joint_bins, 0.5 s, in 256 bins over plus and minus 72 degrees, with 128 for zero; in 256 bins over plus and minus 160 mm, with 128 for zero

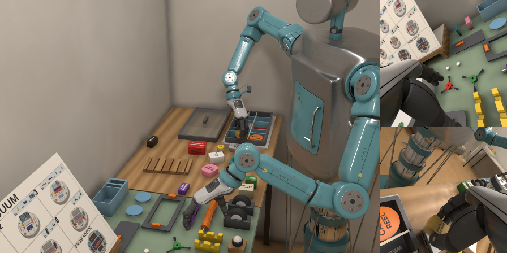R joints -13 101 -33 118 135 -34 -108, 231 -356 862, 0 1 -100, 0 100 1, 25, tips 16 27 124, 23 67 125, 7 66 126. L joints 27 25 -19 107 17 -83 24, 524 239 906, 0 0 -100, -100 0 0, 96, tips 15 12 123, 21 -106 124, 4 -106 125. Torso joints 345. Base. Camera 758 1203 1668, -18 -89 -43, -98 21 -3

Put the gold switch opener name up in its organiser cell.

193 135 53 109 171 127 101 26 128 128 128 128 128 128 128 128 128 128 128 128 128 128 128 128 255 128 128 128 128 128 128 128 128 128 128 128 128 128
